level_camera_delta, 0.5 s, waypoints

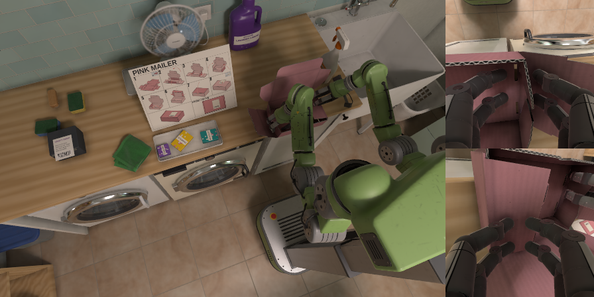R 445 1018 637, -55 83 2, -77 -50 -38, 13, tips 18 -14 147, 18 15 147, -18 14 147, -18 -15 147. L 271 1075 534, -14 99 0, -96 -13 -26, 32, tips 19 24 146, 18 -24 147, -18 -24 147, -18 24 146. Base. Camera 2021, 2 93 36, 100 -2 0

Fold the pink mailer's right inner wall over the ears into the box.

R501502500500500500503t501497501i500500500m500500500r500500500 L481495512505494495501t500501500i500500500m500500500r500500500 B500500500
